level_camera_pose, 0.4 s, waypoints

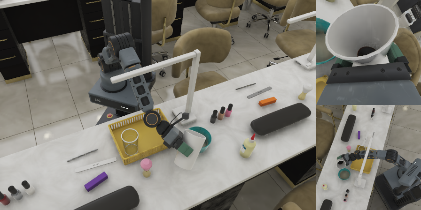R 137 861 561, 78 39 -49, -14 -65 -74, 84. Camera 973, 1 73 68, 100 -2 0
R534715390578539451486435426084

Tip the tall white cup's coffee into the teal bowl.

R533715391578539451488432428074
